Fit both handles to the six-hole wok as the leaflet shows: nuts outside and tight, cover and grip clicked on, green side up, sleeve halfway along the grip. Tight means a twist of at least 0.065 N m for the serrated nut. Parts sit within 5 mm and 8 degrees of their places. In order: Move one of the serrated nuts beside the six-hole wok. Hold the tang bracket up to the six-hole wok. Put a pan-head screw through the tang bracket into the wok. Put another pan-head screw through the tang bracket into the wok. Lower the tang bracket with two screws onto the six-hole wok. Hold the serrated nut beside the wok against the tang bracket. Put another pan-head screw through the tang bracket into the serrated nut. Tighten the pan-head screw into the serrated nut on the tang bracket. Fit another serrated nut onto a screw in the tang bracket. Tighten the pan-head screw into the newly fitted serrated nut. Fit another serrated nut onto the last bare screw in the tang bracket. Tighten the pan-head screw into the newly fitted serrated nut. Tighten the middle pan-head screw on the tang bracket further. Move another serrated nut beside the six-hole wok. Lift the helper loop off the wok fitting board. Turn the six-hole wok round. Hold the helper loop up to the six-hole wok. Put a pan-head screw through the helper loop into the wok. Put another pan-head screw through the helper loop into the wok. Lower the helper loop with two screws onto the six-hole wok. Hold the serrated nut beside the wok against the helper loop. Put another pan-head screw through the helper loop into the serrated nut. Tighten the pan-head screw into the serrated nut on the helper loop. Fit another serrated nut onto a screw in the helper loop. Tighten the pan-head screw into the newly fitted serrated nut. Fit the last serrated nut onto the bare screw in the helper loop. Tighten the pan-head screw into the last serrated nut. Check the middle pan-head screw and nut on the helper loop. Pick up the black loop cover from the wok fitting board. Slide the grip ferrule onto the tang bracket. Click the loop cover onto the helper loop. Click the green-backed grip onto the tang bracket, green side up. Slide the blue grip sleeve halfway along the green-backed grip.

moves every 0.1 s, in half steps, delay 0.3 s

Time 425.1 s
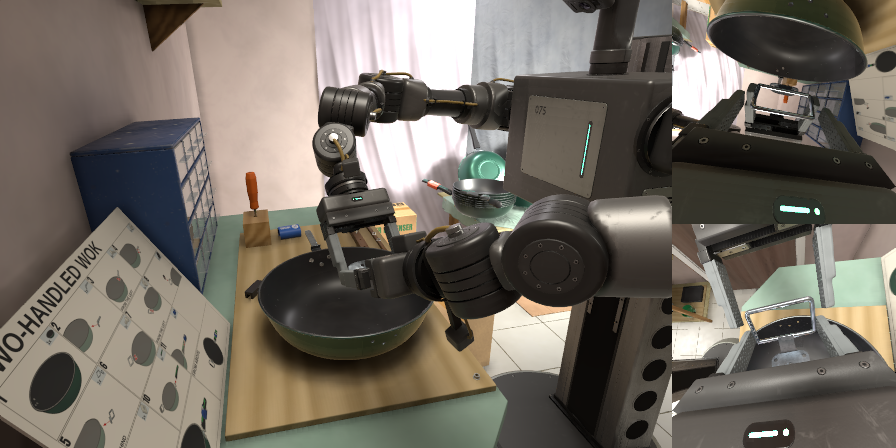C521 R511575390525574438407500462085e521518491 L512571387465542584407499462104e598527308

L500500500500500500460
L500500500500500500460
L501498502500500500460
L501498502500500500460
R500500500 L501498502500500500490
L500500500500500500490
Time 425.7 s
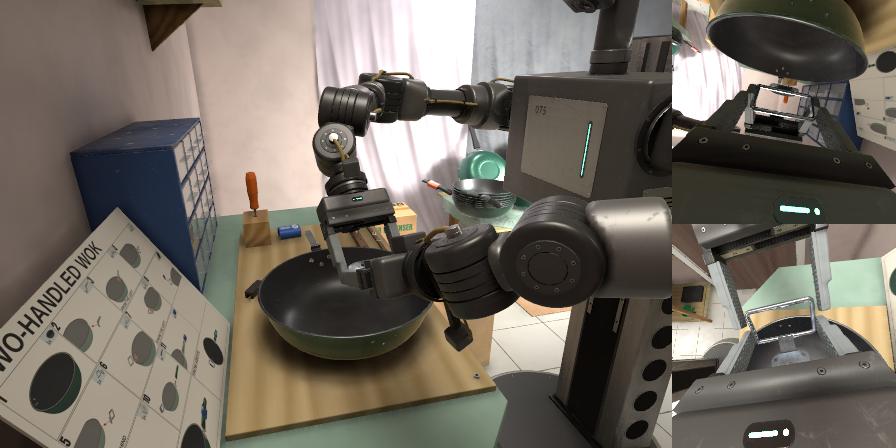C521 R511575390525574438407500462085e521518491 L512571387465542584407499462095e598527308

L500500500500500500490
hold
hold
hold
hold
R500500500500500500519
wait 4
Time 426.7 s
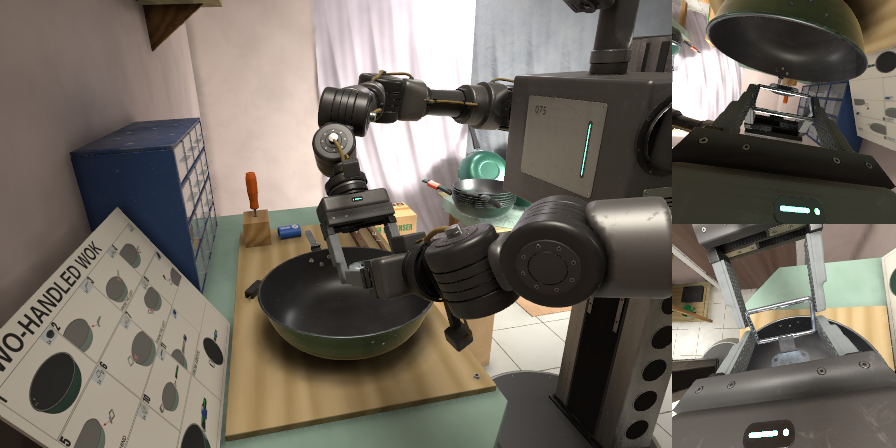C521 R511575390525574438407500462085e521519491 L512571387465542584408499462085e598527308

hold
R497486512
R488462532
R481442549 L501498502
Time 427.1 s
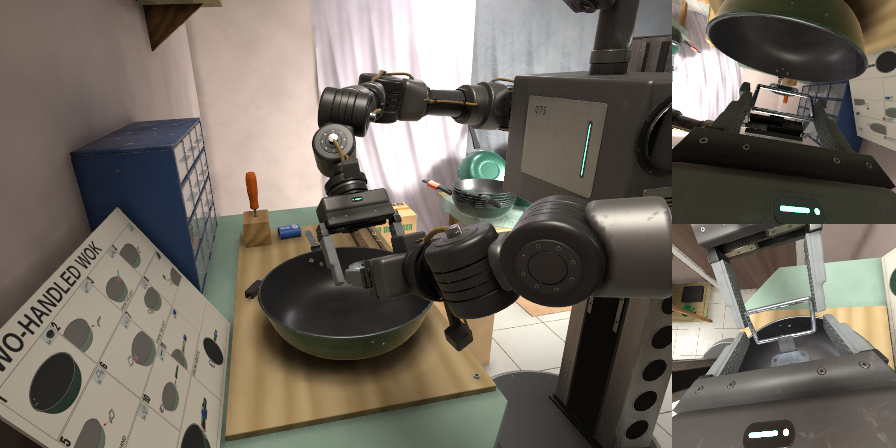C521 R511575390525574438407500462104e521519491 L512571387465542584408499462085e598527308

R479434554
R482452566506504499460
R491482581520512495460
R496506597529520495460 L500500500492510517500
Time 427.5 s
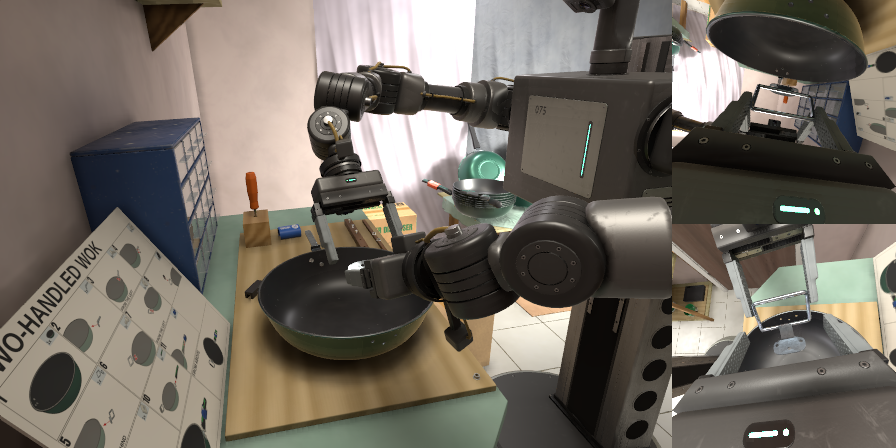C521 R509567396525574438407500462104e520514496 L512571387465542584408499462085e598527308

R500514604533522496460 L500500500479526549500
R499516606533524496460 L500500500468538574500
R500514604532524498460 L501498502465542582500
R500514606533524500461 L500498500464544585500e498486501
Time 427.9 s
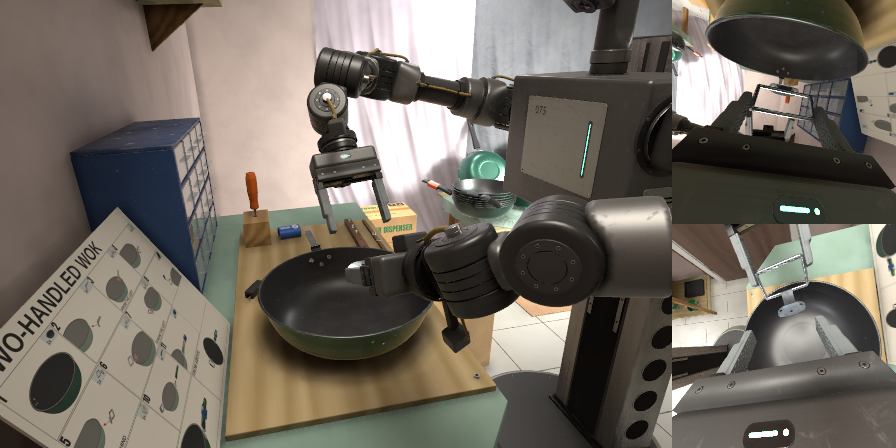C521 R507563413521582446404506472076e519507507 L512571387466542584406490467085e598527308

R500512606531524501500 L500498500464542585500
R498514605531526501500 L500500500464542585500
R498514605531526501500e514458540 L501500502464542585500
R499514606530526504500e521444536 L502500499463544586500
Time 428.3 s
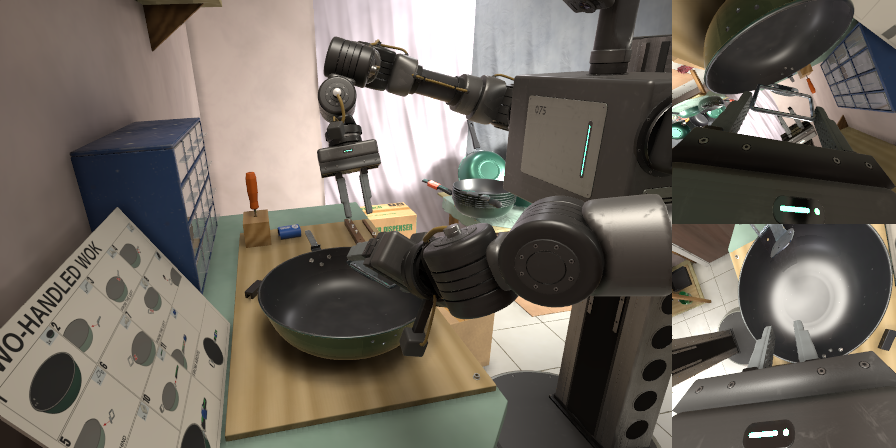C521 R507566435514592463401512491021e520502518 L512571387466542584424435502085e597526309

R499512608529526506500e524446537 L502498499463544586500
R499516608529528506500e522456534 L501498502464542585500
R499520608529528506500e521462530 L501500502464544585500
R499528606525524506500e515480537 L500500500465544587500
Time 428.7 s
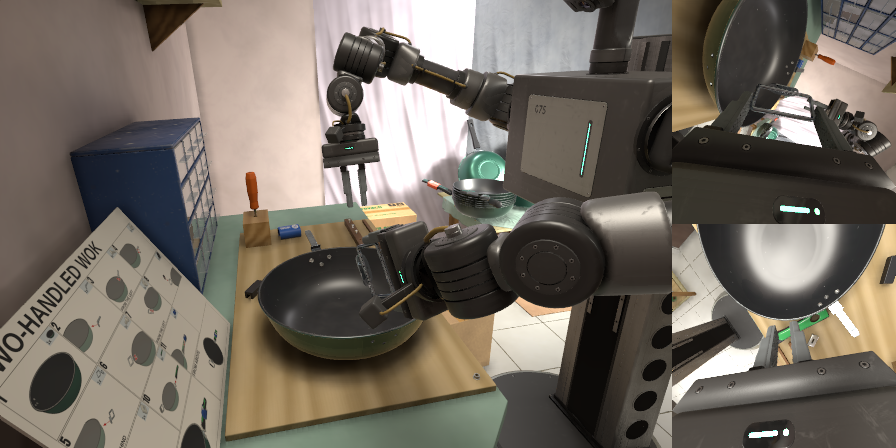C521 R507569456507598480401510512018e522495527 L512571387466543584480410538085e597523309

R501536601518516505500 L500500500463544587500e497484503
R500544595508508503500 L500500500464542585500
R501554592 L499498503464542585500
R501562592 L509510481473536574500e515516491
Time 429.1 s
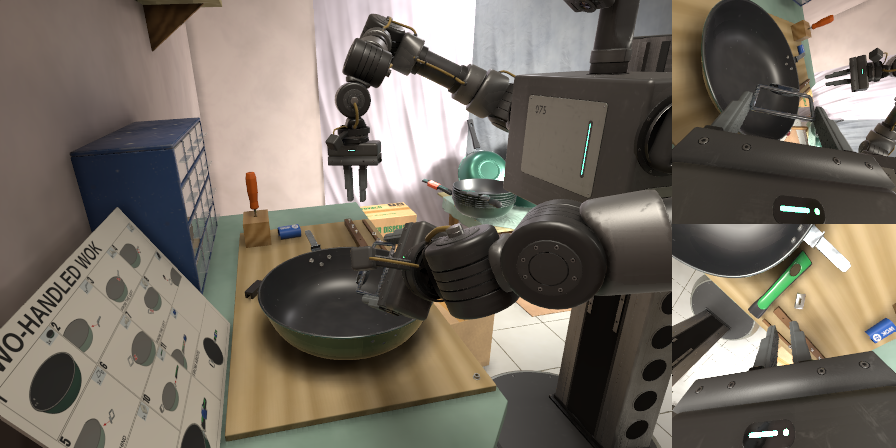C521 R507574478501600497405502530018e526488535 L512571387466542584546429554085e597521309

R501566592503500501500 L523530445488524554500
R503568591 L537548413500514538500
R504570589 L541554402504512531500e556550478
R502560581 L536546415504510527500e547546483
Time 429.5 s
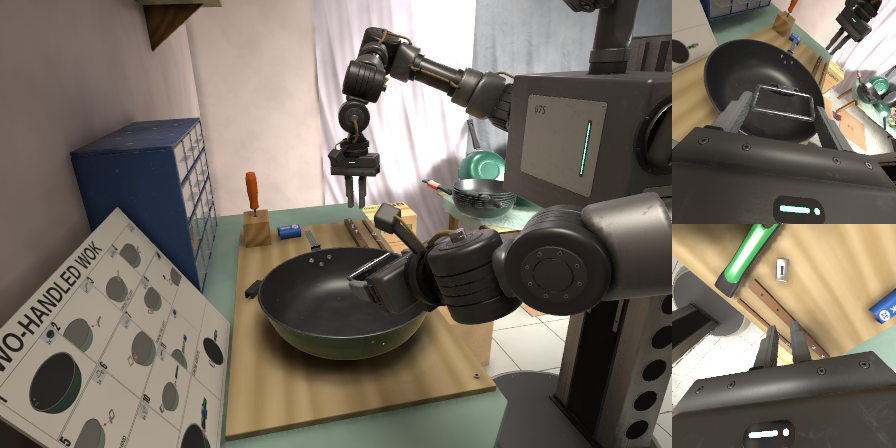C521 R507585497500600499405500532018e527494550 L513572385465541585586478546085e597520309

R502548565 L527536439501508522500
R501528539 L516520464502504514500
R501512517 L507510481501502506500
hold
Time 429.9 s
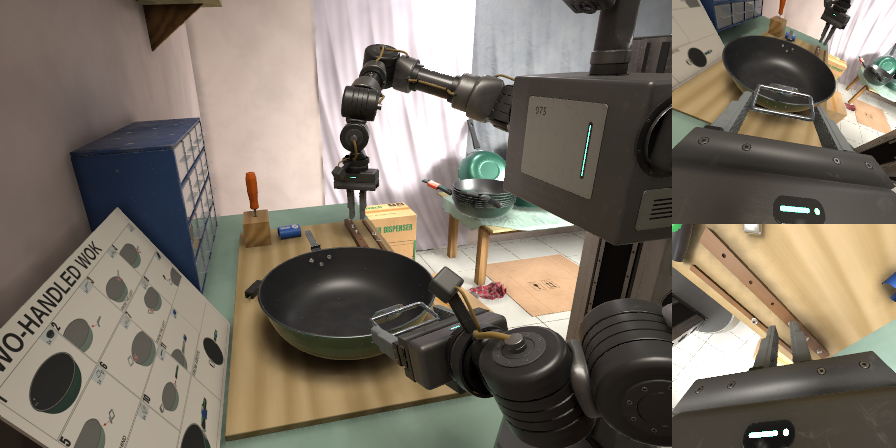C521 R508598514500600500405500532018e529504564 L521582367464531588592496539085e608530305

L500500500
hold
hold
hold
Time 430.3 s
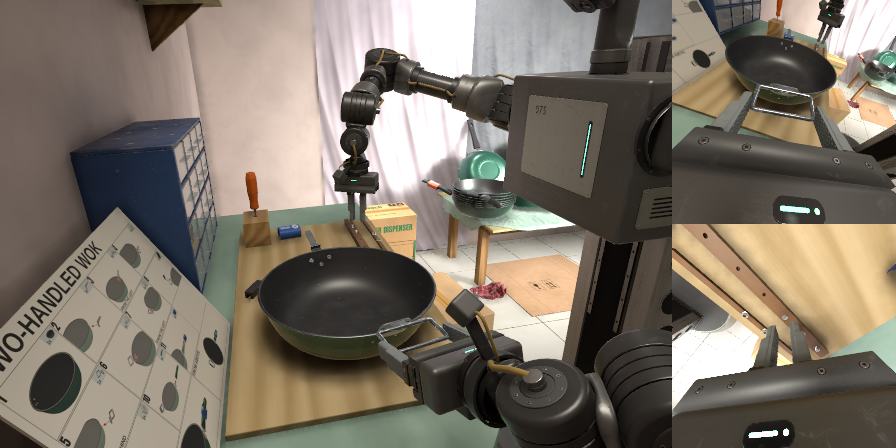C521 R508601517500600500405500532018e530506569 L522584363464529589593500537085e610532304

R497522497
R494542496
R495544498
R497528499
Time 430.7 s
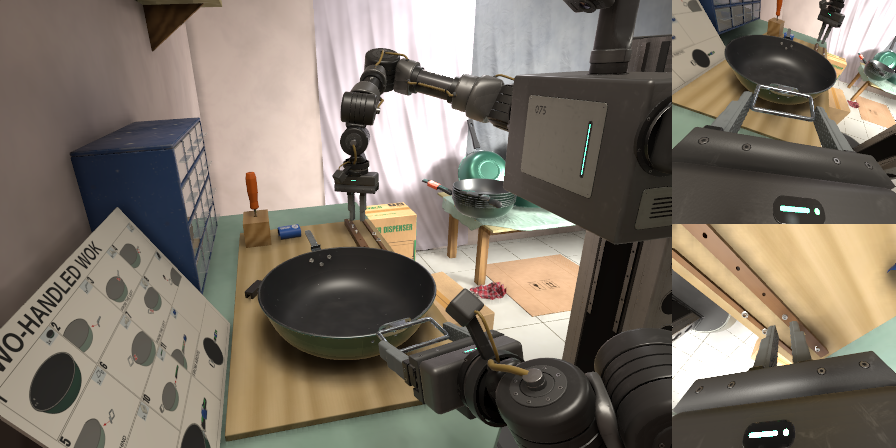C521 R508601517500600500405500532018e530506569 L522584364464529589593500537085e610532304

R499512498
R502506499
hold
hold
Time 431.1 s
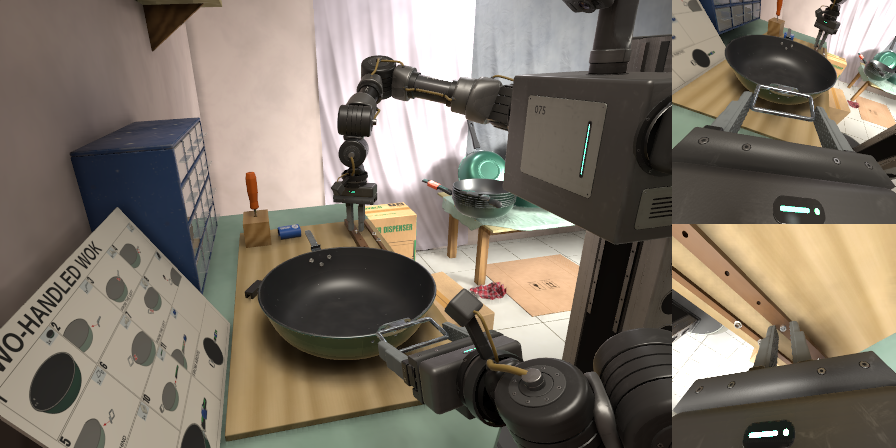C521 R507608517500600500405500532018e528511567 L522584364464529589593500537085e610532304

hold
R500498500500500500482
hold
hold
hold
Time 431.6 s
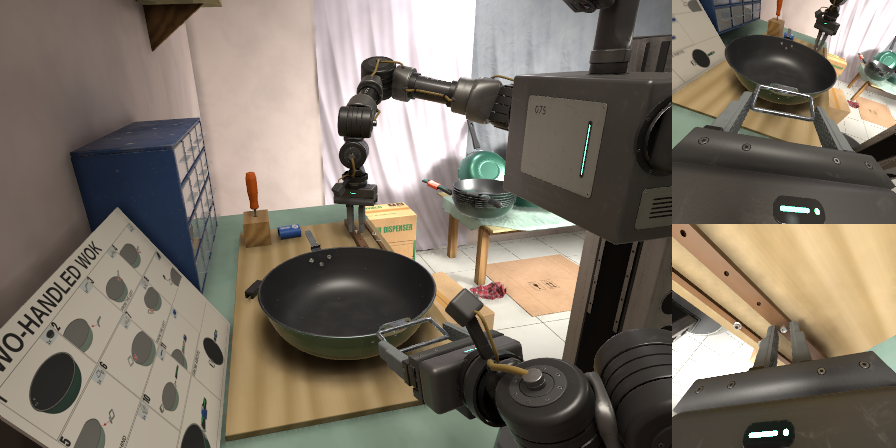C521 R507609517500600500405500532018e528511567 L522584364464529589593500537085e610532304

R500496500
R500472496497500499500
R500444487
R501422464491496500500
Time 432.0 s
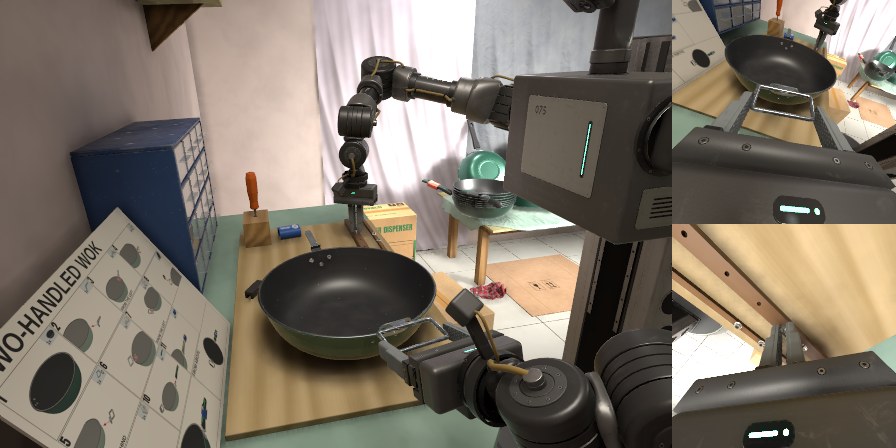C521 R507609517500600500405500532007e528511567 L522584364464529589593500537085e610532304

R504418441487494500500
R503424430484492499500
R501434427481490498500
R501446420479488497500
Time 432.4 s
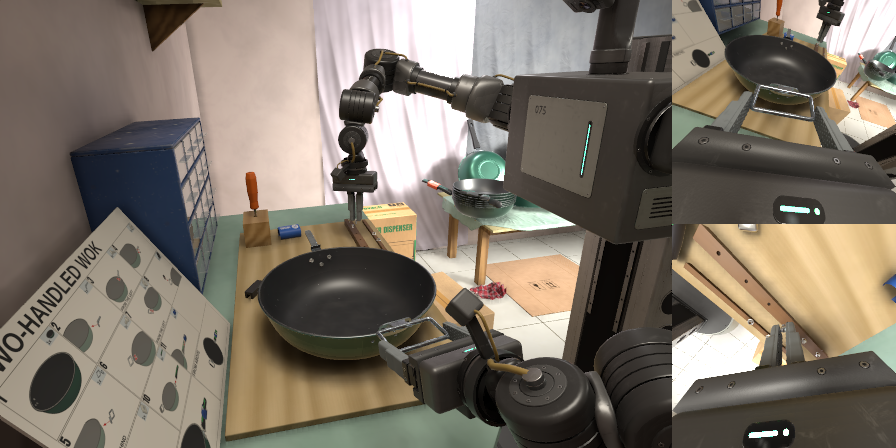C521 R507597512500600496405501531007e529506567 L522584364464529589593500537085e610532304

R502456413475486494500
R501470402470484492500
R500480396467482491500e484514474
R501490394466480494500
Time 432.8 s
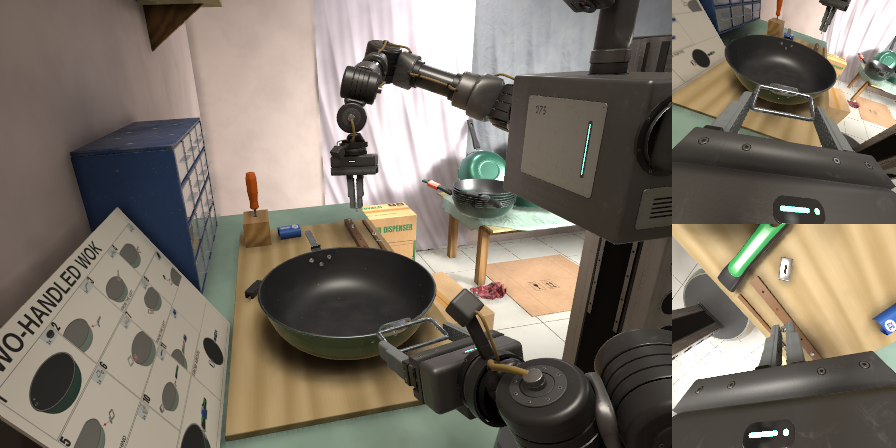C521 R508584496502598483403506523007e530500564 L522584364464529589593500537085e610532304

R501496394466480494500
R501500394466482494500
R500498396464482494500
R499498399463484497500
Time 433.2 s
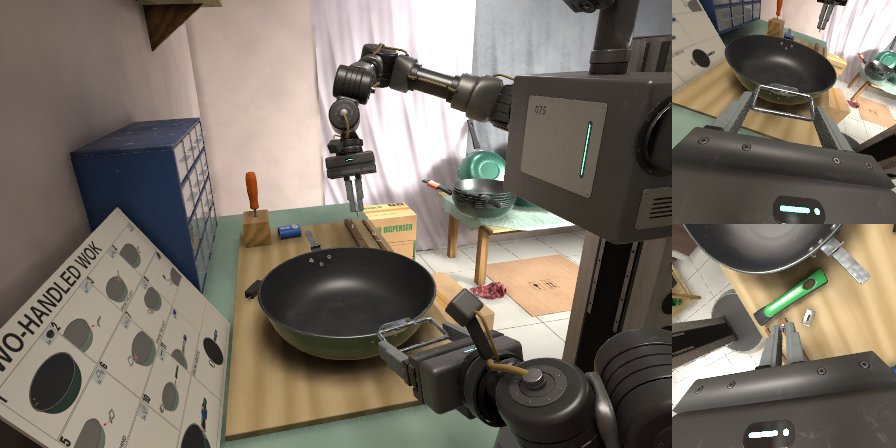C521 R507580478510593465402514510007e526503558 L522584364464529589593500537085e610532304

R501498398463484497500
R500498396463484497500
R500496396463484497500
R501496398462486500500
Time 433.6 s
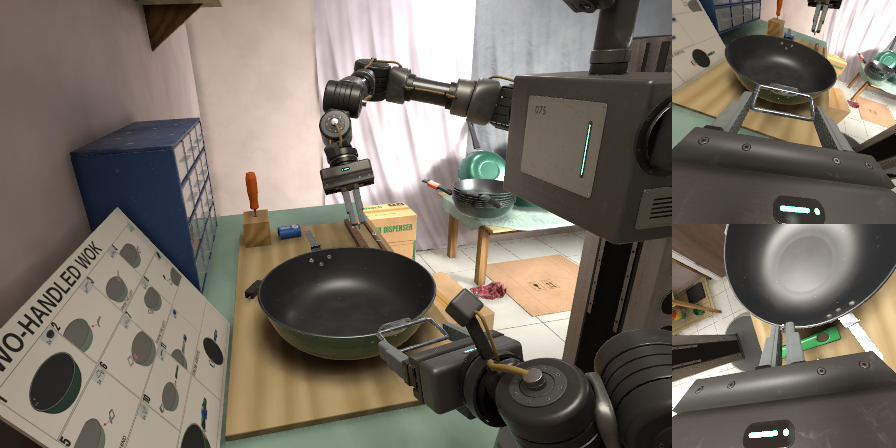C521 R507580454519580444402518492007e521512552 L522584364464529589593500537085e610532304

R500496401462488500500
R498496402462488500500e488552446
R498498402463490502500e491558442
R499500403461490502500e495564441
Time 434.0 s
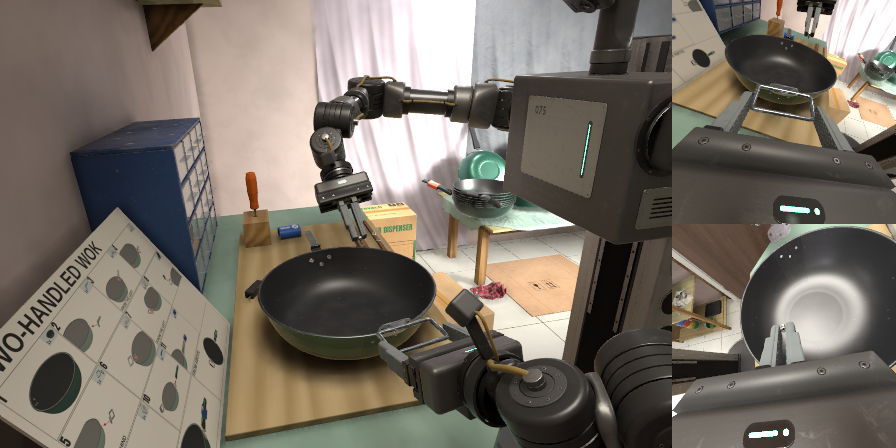C521 R507579433527564428404515477007e517522542 L522584364464529589593500537085e610532304

R501504407463492502500
R502510418468494502500
R506522427474496501500
R508538441485498500500
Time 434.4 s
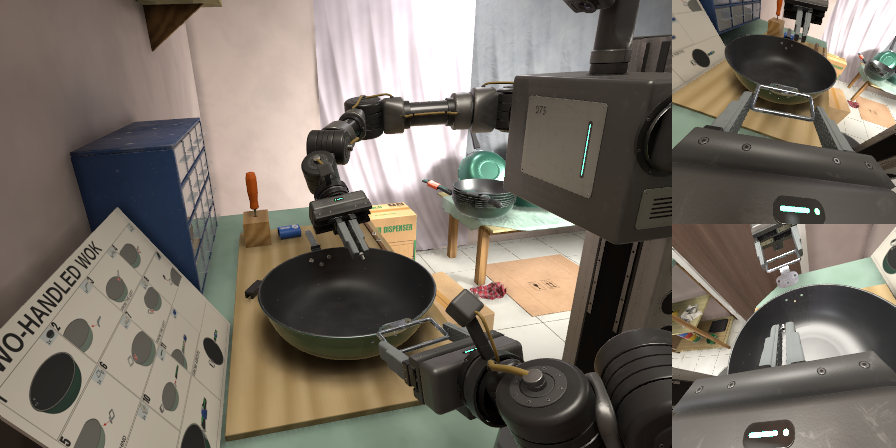C521 R507578414534544417406506466007e515534530 L522584364464529589593500537085e610532304

R510550451
R514560458
R514560465
R510550473
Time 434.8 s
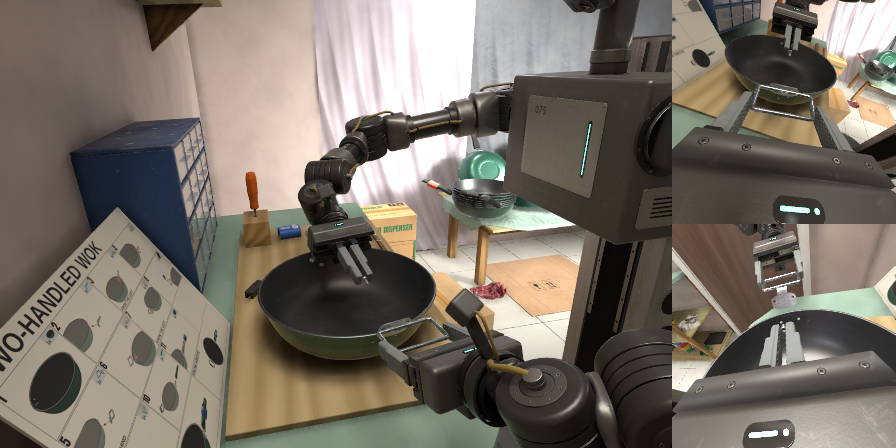C521 R507582401536532412407501462007e516545518 L522584364464529589593500537085e610532304

R508536483
R505518491
hold
hold
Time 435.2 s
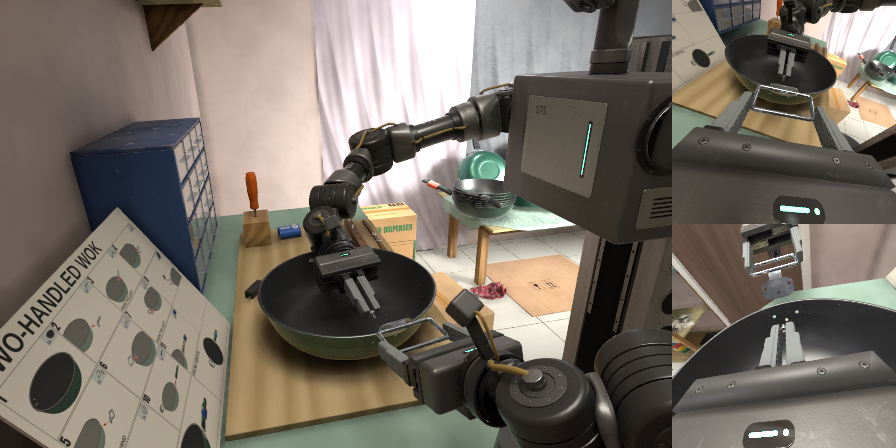C521 R510594393536532412407500462007e518553510 L522584364464529589593500537085e610532304

hold
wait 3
L498522501
L496546500
L493554503
